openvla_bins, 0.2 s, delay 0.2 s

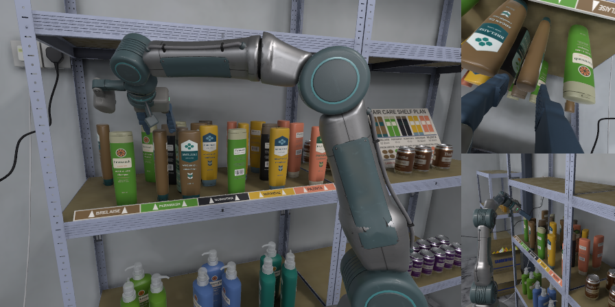R -231 -74 727, -16 46 87, -98 4 -20, 52. Base. Camera 1333, 1 -98 -22

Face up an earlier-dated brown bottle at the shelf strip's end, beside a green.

128 134 136 121 128 127 148 128 128 128
